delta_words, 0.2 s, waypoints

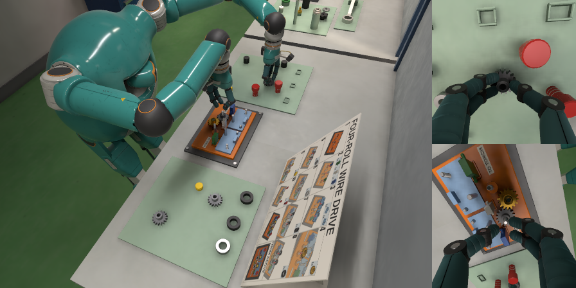R -20 690 768, 1 100 0, -71 0 71, 14, tips 0 -15 145, 12 15 146, -12 16 146. L 171 760 987, 0 100 1, -51 1 -86, 15, tips 0 17 145, 12 -15 146, -12 -16 146. Base. Camera 786, -4 76 65, 100 6 0

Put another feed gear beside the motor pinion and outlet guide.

R left 17 up 32 near 35 cw 3 open 3t500498500i500502501m500501501 L down 2 tipaway 0 open 2t500501500i500499501m500500500 B500500500
